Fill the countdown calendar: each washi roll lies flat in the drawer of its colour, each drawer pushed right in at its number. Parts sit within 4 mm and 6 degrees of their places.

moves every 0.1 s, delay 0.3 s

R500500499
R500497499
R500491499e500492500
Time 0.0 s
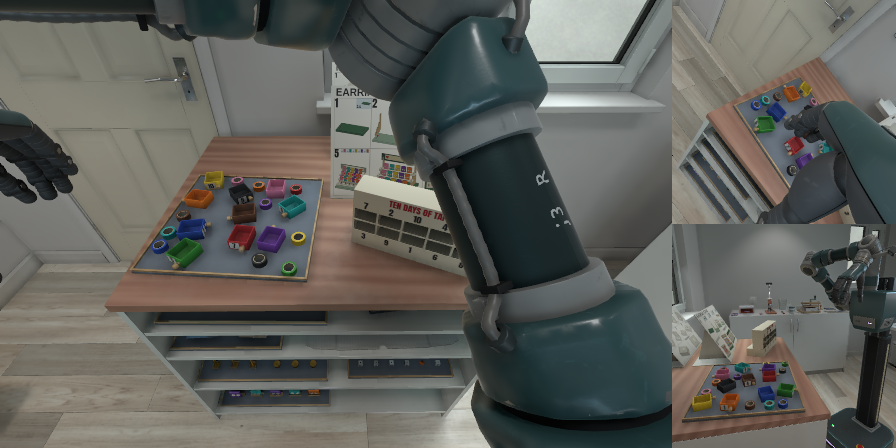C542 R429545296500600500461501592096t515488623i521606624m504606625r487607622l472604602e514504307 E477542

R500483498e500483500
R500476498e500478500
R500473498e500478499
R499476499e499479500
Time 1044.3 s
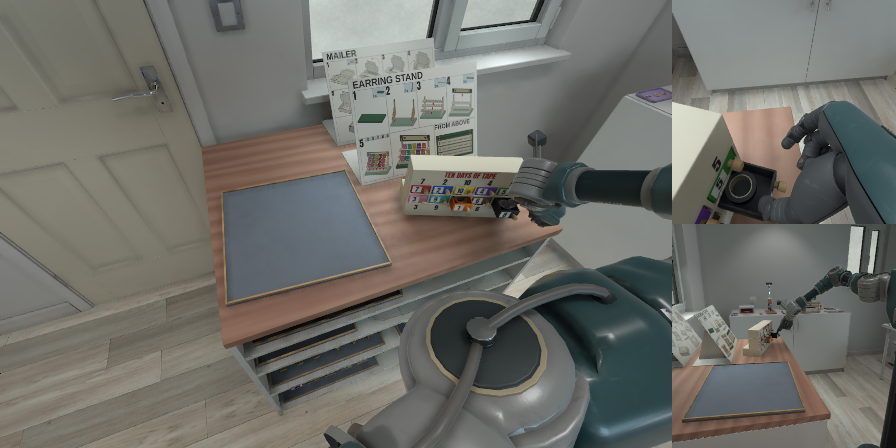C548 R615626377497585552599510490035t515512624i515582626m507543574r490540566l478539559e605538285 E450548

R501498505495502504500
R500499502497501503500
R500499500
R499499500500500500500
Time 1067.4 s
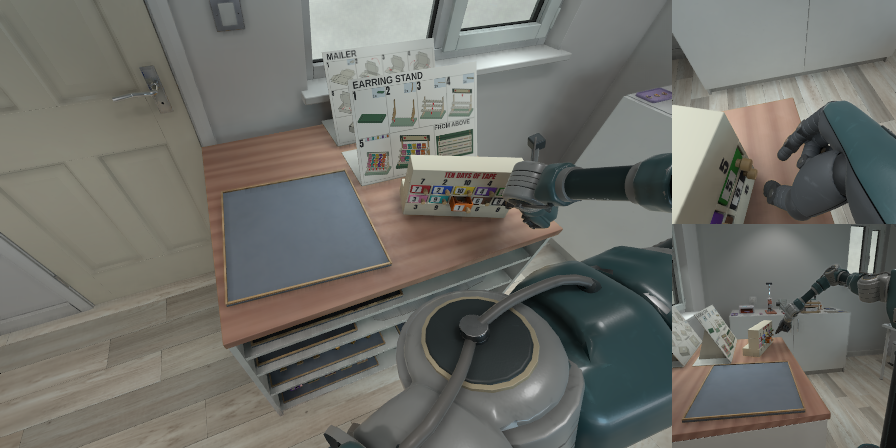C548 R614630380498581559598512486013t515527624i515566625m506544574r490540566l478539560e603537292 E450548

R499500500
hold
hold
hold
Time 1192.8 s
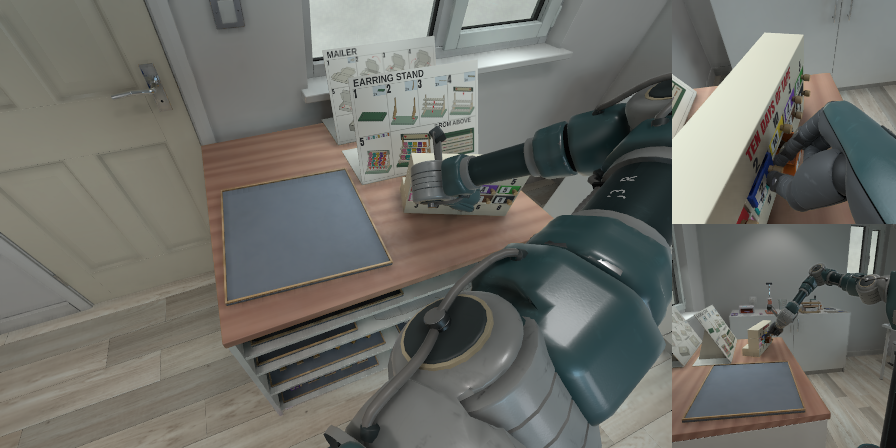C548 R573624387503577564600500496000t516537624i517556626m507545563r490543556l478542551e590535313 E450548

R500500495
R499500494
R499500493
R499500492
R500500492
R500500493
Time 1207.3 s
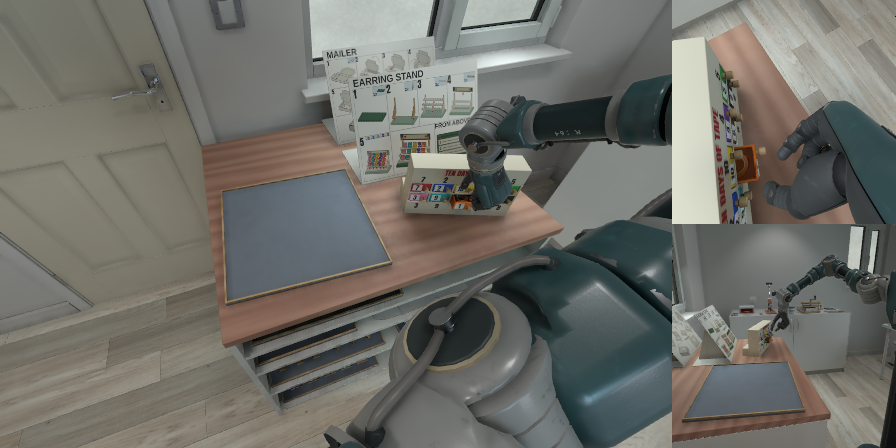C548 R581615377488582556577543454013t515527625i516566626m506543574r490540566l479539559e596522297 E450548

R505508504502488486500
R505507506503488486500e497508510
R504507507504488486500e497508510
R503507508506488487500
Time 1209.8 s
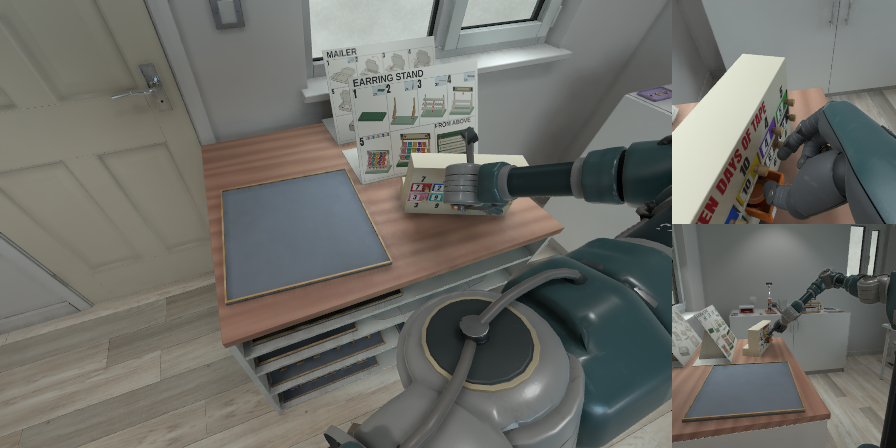C548 R586622384502577564600500496013t515527625i516566626m506543574r490540566l479539559e600541299 E450548

hold
hold
R499500501
R499500503
R499501506
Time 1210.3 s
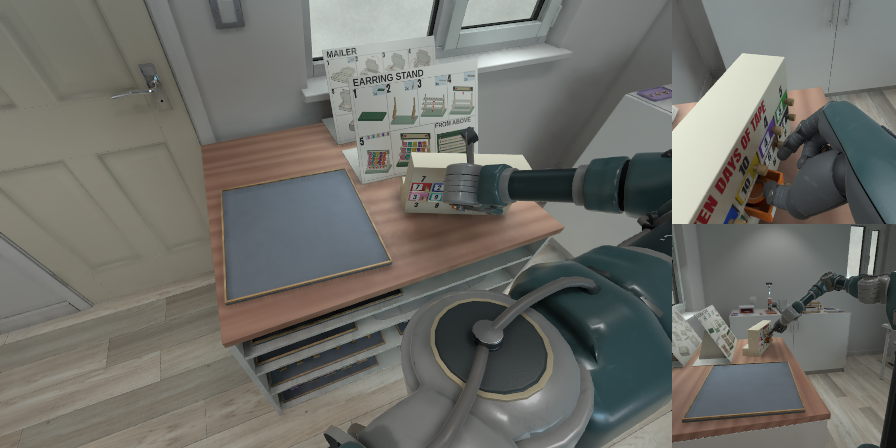C548 R586622384502577564600500496013t515527625i516566626m506543574r490540566l479539559e601544297 E450548

R499501508
R499502508
R499501506t500504500i500496500
R499501503t500506500i500494500
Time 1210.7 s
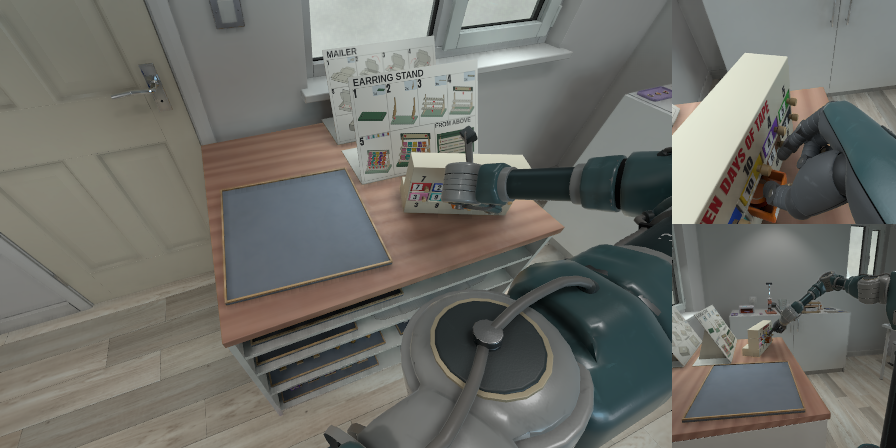C548 R586622385502577564600500496013t515527625i516566626m506543574r490540566l479539559e601544298 E450548

Rt500506500i500494500
Rt499506500i500494500
Rt499506500i500494500
Rt500506500i501493500
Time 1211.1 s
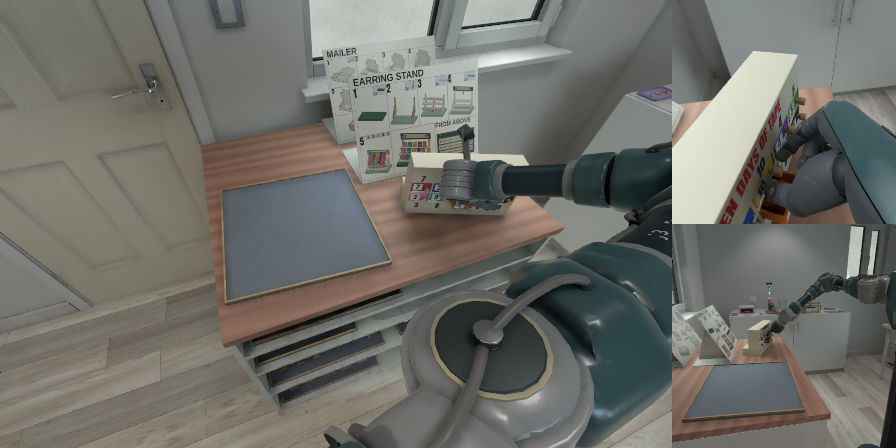C548 R586623388502577564600500496009t515530625i516563626m506543574r490540566l479539559e600545300 E450548

Rt500503499i500496499
Rt501513495i502487495m500500498r500500499l500501499
Rt502523490i504477489m501500497r500500497l501500497
Rt504529486i506472485m501500497l501500497
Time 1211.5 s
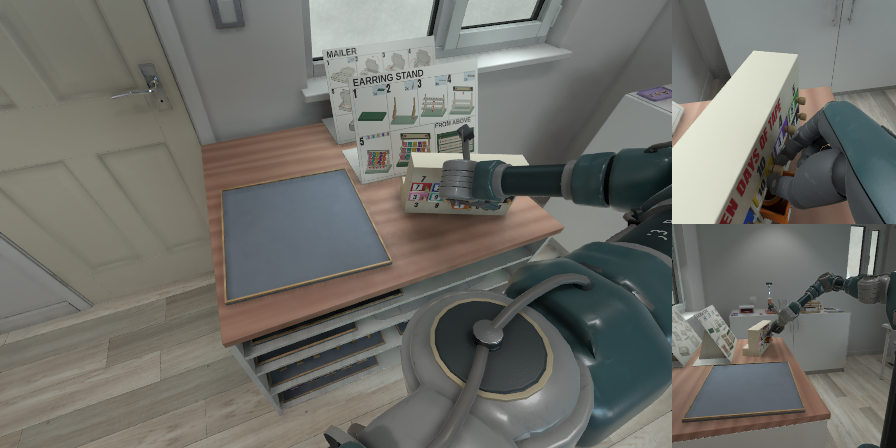C548 R586623388502577564600500496001t515535625i516558627m506543574r490540566l479539559e600545301 E450548

Ri505472486m500500497r500500497l501500497
Rt503528487m500500497r500500497l501500497
Rm500500497r500500497
Rm500500497r500500497l500500498
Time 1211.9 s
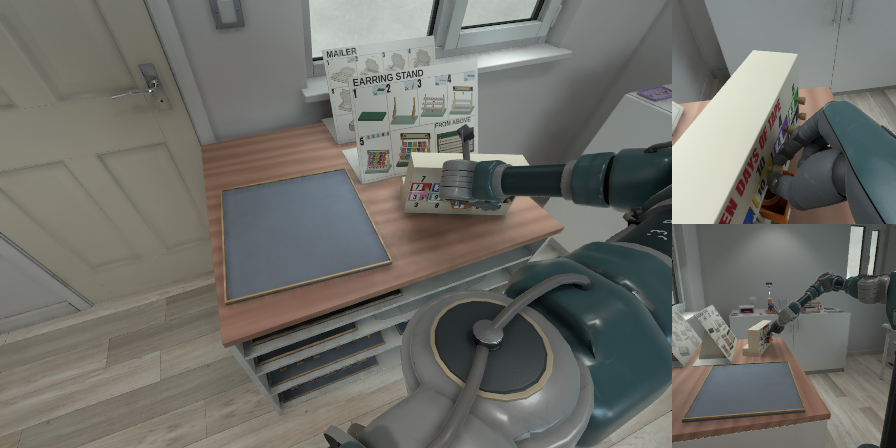C548 R586623388502577564600500496000t516537624i518556626m506543572r490540563l479539557e600545301 E450548

R499500499
R499500498m500500497r500501497l500501498
R499501497
R499501496m500500497
R499500496r499501499l500501499
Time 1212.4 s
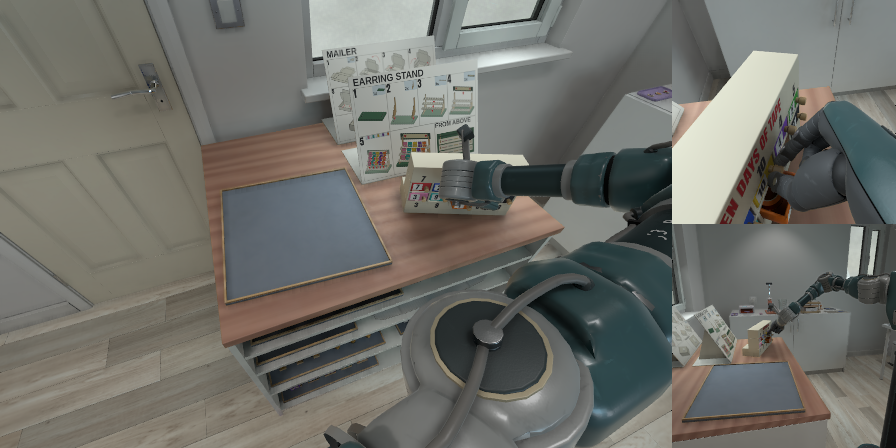C548 R586623388502577564600500496000t515537624i516556626m506544567r491540559l479539553e600545301 E450548

R500500495
Rm500501499r499501499
hold
hold
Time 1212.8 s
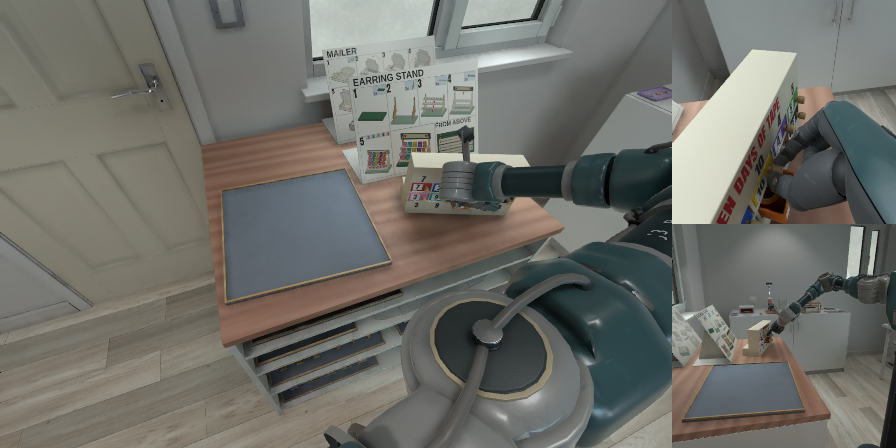C548 R586623388502576564600500496000t516537624i516556626m506544564r490541557l479540552e600544300 E450548

R499500497r500502499l500501500
R499500496
R500500495
R500499494
R500499493
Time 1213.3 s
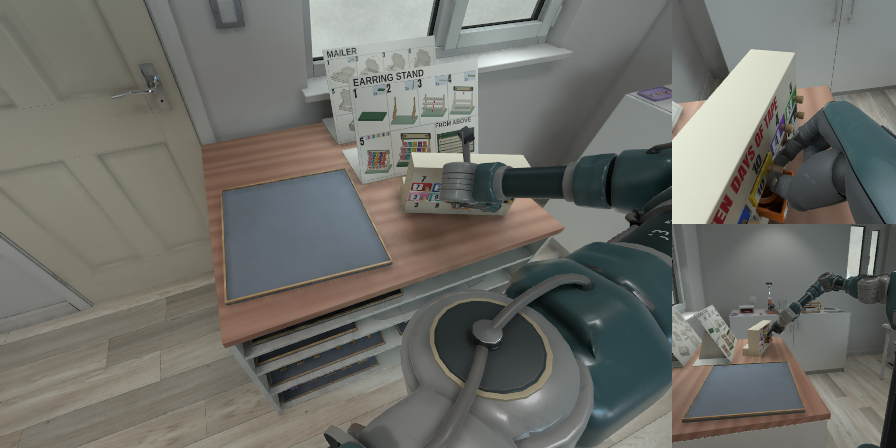C548 R586623387502576564600500496000t516537624i516556626m507545563r490543556l478542551e600544300 E450548

R500499493
R500500493
R499500493
R499500493
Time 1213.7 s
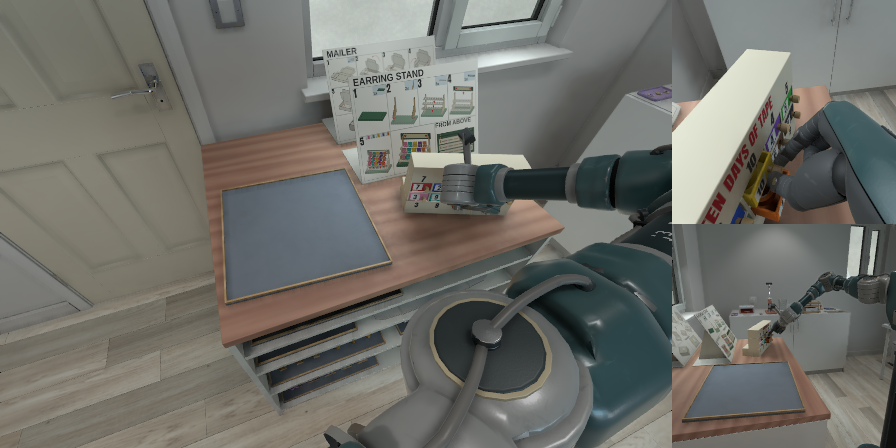C548 R586623385502577564600500496000t516537624i516556626m507545563r490543556l478542551e600544299 E450548

R499499493
R500499493
R500499493
R500500493
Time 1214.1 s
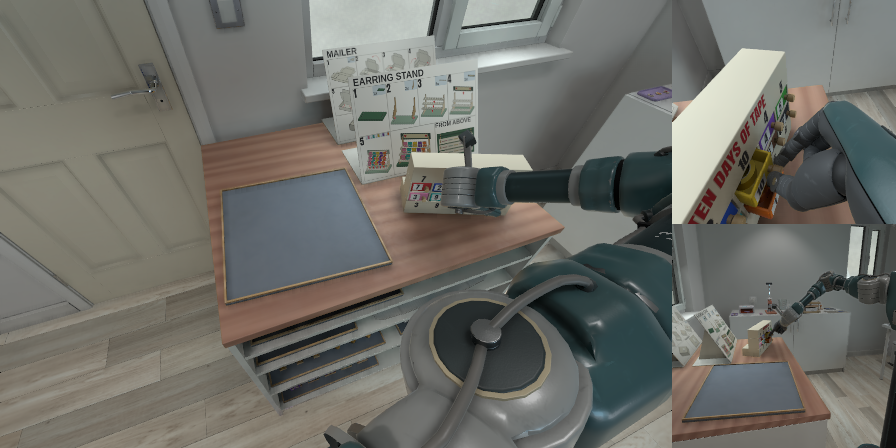C548 R586623384502577564600500496000t516537624i516556626m507545563r490543556l478542551e601543298 E450548

R500500494
hold
R500499497
hold
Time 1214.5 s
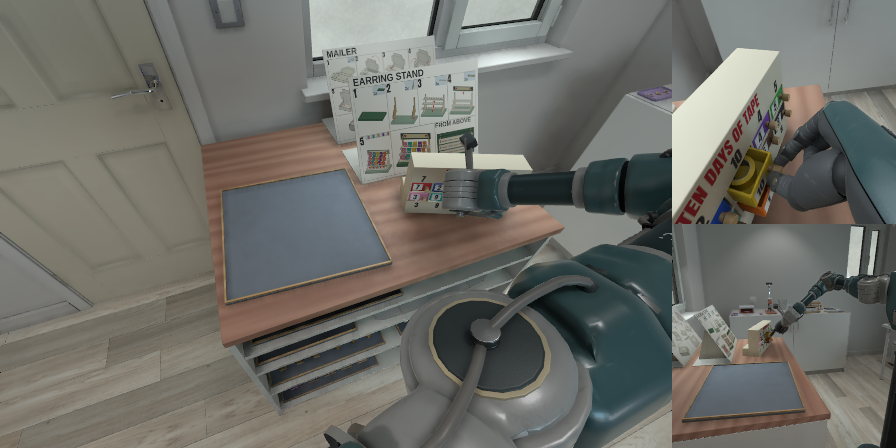C548 R586623382502577564600500496000t516537624i516556626m507545563r490543556l478542551e601543297 E450548

hold
Rt501515495i503485494
Rt500499500i500499500
Ri500501500
Rt500499500i499501500
Rt500499499i500502499
Rt500498499i500503499
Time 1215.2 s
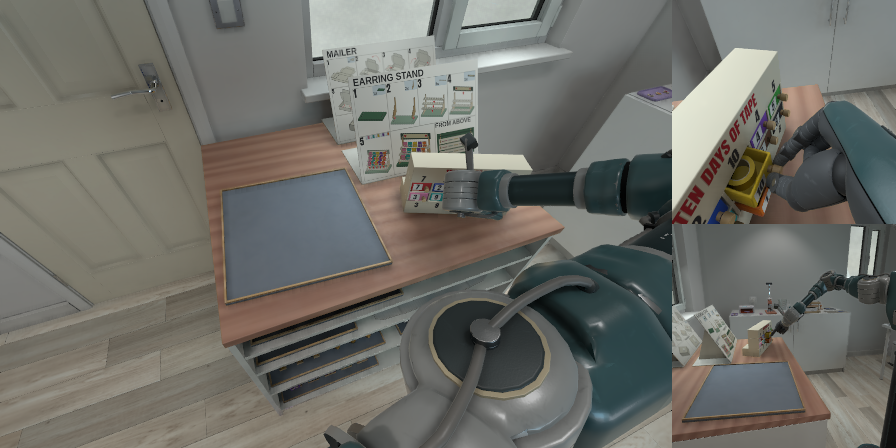C548 R586623381502577564600500496002t516535625i516557626m507545563r490543556l478542551e601543297 E450548

Rt499492500i499508500m500500502r500498504l501498502
Rt499493500m500499507r500499503l500499503
Rt499496500m500500505r500498507l501498506
Rm500500503r500500504
Rm500500502r500500504l500500503
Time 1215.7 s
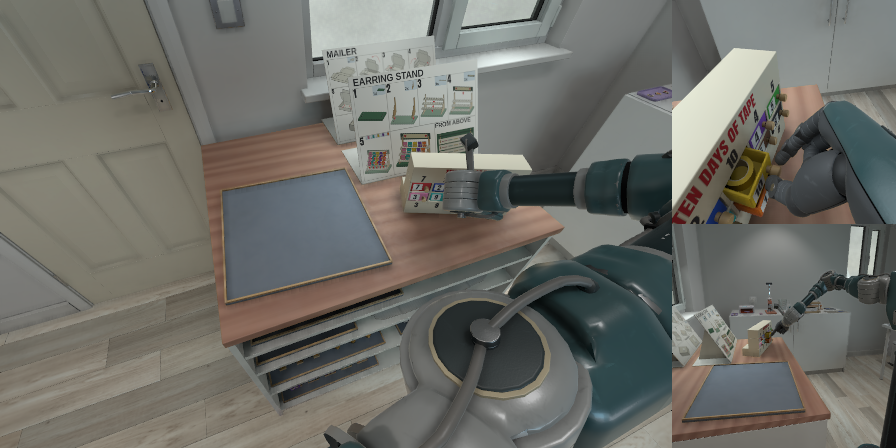C548 R586623381502577564600500496007t516531624i516562625m507545564r490543557l478541552e601543297 E450548

Rr500500502l500500502
R499497499m500500502r500500502l500500502
R499493497m500500502
R499488495m500500502r500499501
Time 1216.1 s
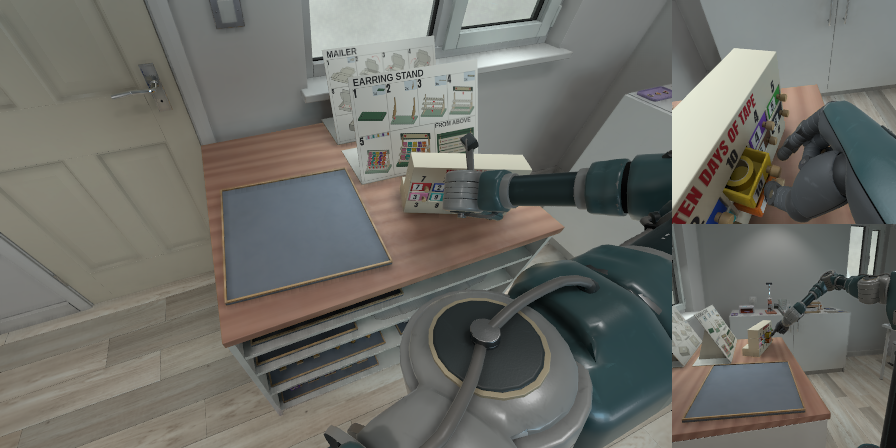C548 R586623381502577564600500496014t515527624i515567626m507544569r490541563l479540557e601543297 E450548

R498484493m499500502r500499501e505499489
R499482493498503501500m499500502
R498484496496507503500m500500502
R498487499494511505500t500495500i500505499
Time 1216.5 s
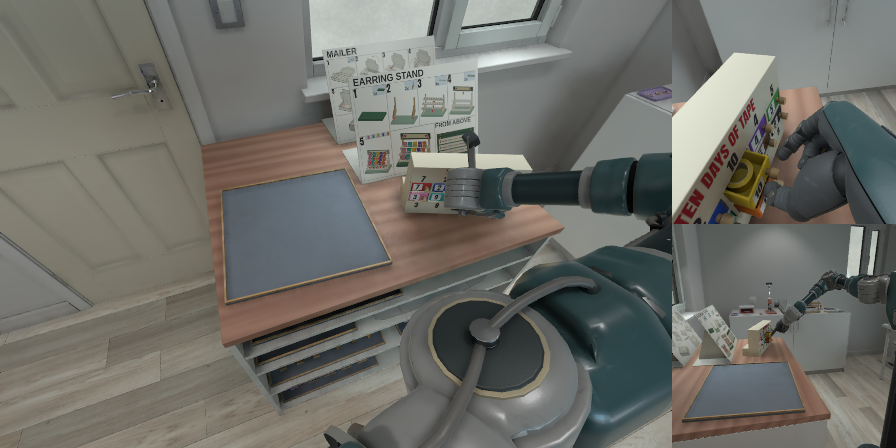C548 R586621380502577564600500496014t515527624i515567626m507544572r490541565l478539559e602542295 E450548

R498489502493513507500t500489500i500511499m500500501
R498490503493515508500t500486500i500514500
R498490503494516509500
R498490503495516510500
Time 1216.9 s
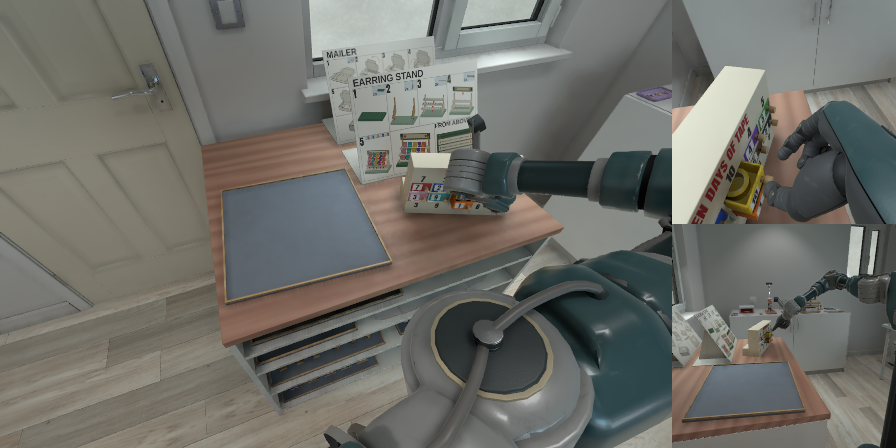C548 R586615379505580560599504487015t515526624i515568625m506544574r490540566l478539559e603542294 E450548

R498490503495515510500e495510512
R498490503496515510500e496510510
R498491503497516510500
R499492503498516510500
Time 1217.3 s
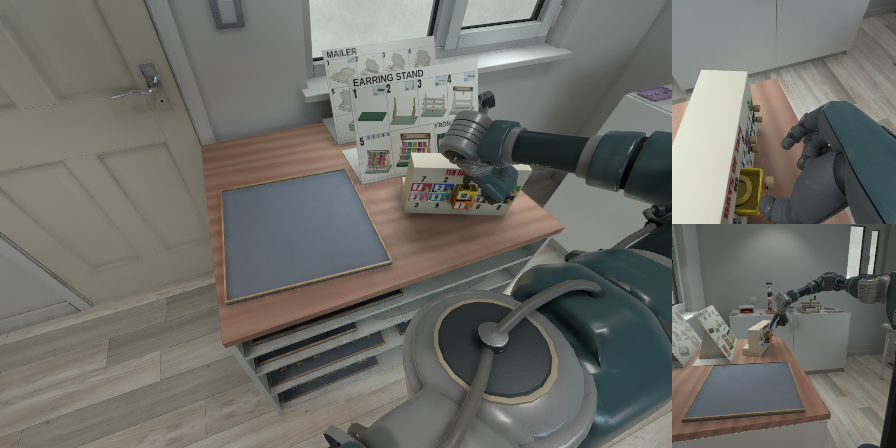C548 R586611380507586551592514465035t515513624i515581625m506544574r490540566l478539559e601544297 E450548

R498492503498516511500
R498492504499516511500
R498492504500516511500
R498494504501516510500
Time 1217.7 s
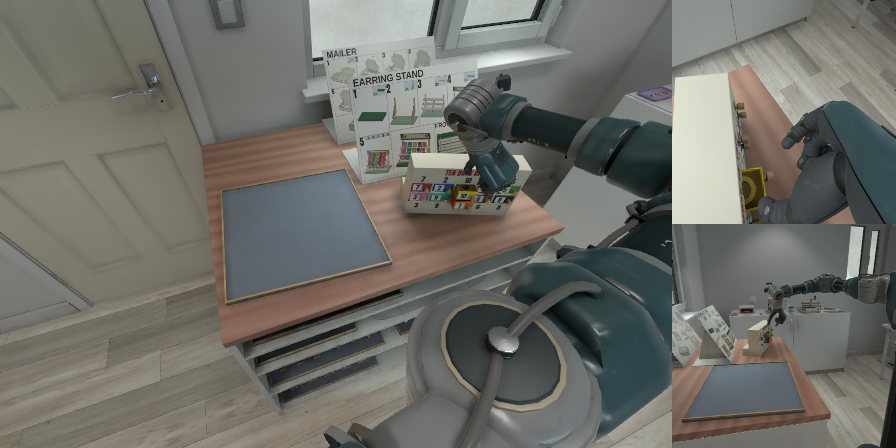C548 R585607381505589545579525444036t515512624i515581625m506544574r490540566l478539559e600548301 E450548

R498496505502516510500
R498499505503516510500e497508506
R498501505503516510500
R497504504504516510500
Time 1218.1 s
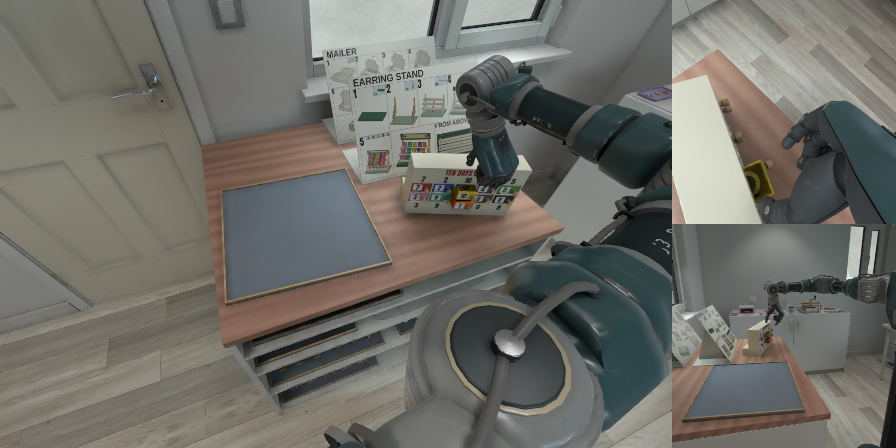C548 R584604383501590544559535427036t515512624i515581625m506544574r490540566l478539559e598549304 E450548

R497505503504516509500
R498506502505516509500
R498506502506516509500
R499507501506516508500
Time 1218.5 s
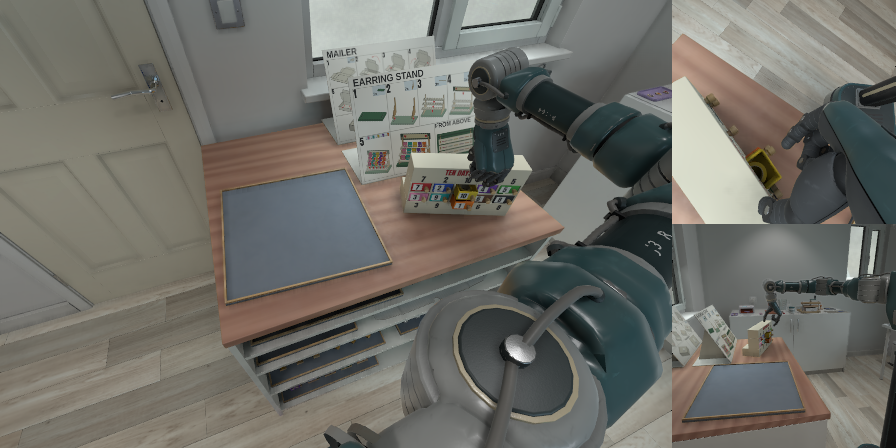C548 R583605386499588548535546418036t515512624i515581625m506544574r490540566l478539559e597552305 E450548

R499507500506515508500
R498505500505513507500
R498503500504509504500e501506497
R498502500502505502500
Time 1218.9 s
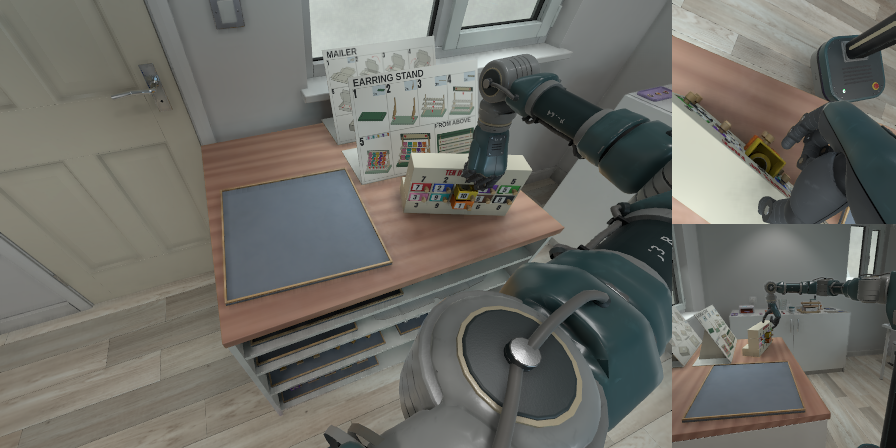C548 R583608387500583555508555417036t515512624i515581625m506544574r490540566l478539559e598553304 E450548

hold
hold
hold
R500503498502498499500
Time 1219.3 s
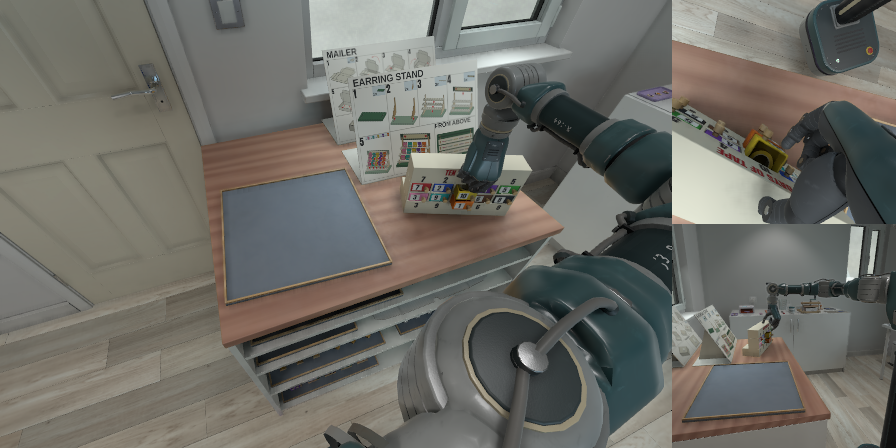C548 R583610388503580560493560420036t515512624i515581625m506544574r490540566l478539559e600555301 E450548

R500507498504497498500
R500510498507498498500
R500512497509499498500
R500514496510500499500
R499515497510500499500
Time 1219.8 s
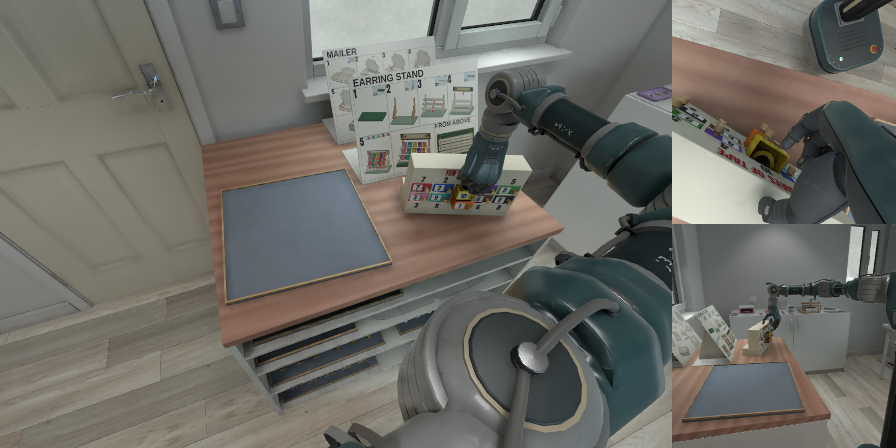C548 R583611388503579562495562422036t515512624i515581625m506544574r490540566l478539559e601555300 E450548

R499515499509500500500t501508501
R500513500506500500500t501512501
R500509501504500500500t501516501
R499504503504500499500t502520501
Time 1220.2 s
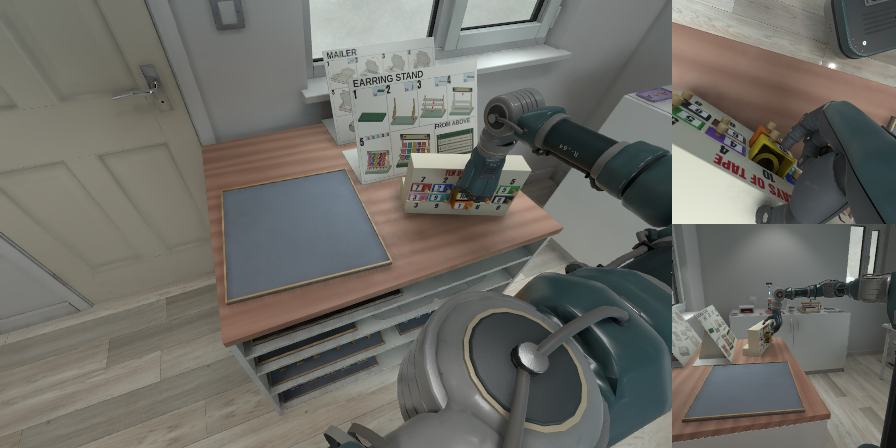C548 R583615388504568573496573432044t514503624i515581625m506544574r490540566l478539559e604556294 E450548

R499502503503499499500t503522500e500506499
R500502502501499499500t503523500e500504500
R500502502501500499500t502523499e500501500
R500502502502500499500t502524499i500498500e500501500
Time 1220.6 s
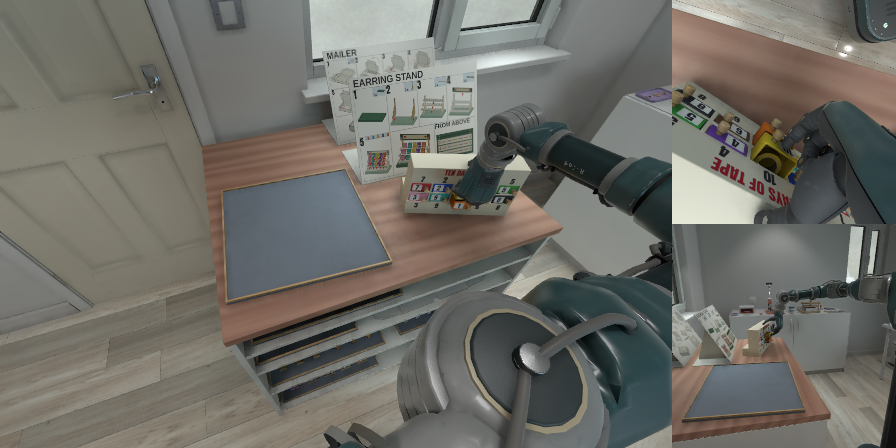C548 R583616388503559580497580441047t514501624i515581625m506544574r490540566l478539559e606557290 E450548

Rt502524498i500496500
Rt503524497
Rt503524497i501494500
Rt503524497i501493500
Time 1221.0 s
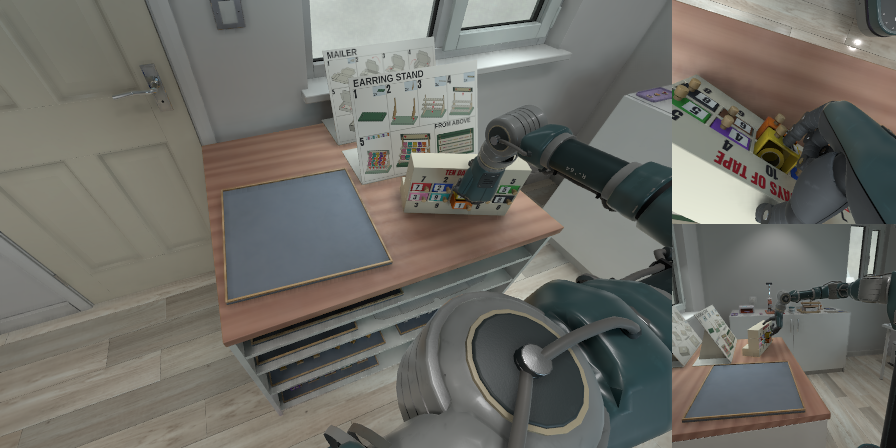C548 R583615389503556583498583444043t514507624i515585625m506544574r490540566l478539559e606558288 E450548

Rt503525497i501492500
hold
Rt503526496i501492500
R500505500500500500500i501491500
